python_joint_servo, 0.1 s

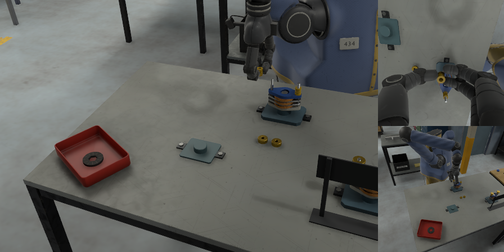R joints 13 140 5 127 -70 50 -12, 443 -481 137, 0 -1 -100, -81 58 0, 9, tips 0 -18 158, 15 13 159, -15 15 160. Torso joints 371. Base. Camera 1473 -818 773, -80 10 -59, 19 98 -8
arm.servo_j([0.233, 2.448, 0.095, 2.215, -1.228, 0.871, -0.212])
arm.gripper.move(0.009)
arm.move_thumb(0.000, -0.018, 0.158)
arm.move_index(0.015, 0.013, 0.159)
arm.move_middle(-0.015, 0.015, 0.160)
torso.move(0.371)
base.move(0.000, 0.000, 0.000)

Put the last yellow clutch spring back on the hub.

arm.servo_j([0.218, 2.433, 0.152, 2.258, -1.196, 0.880, -0.117])
arm.gripper.move(0.007)
arm.move_thumb(0.000, -0.017, 0.158)
arm.move_index(0.015, 0.012, 0.159)
arm.move_middle(-0.015, 0.013, 0.159)
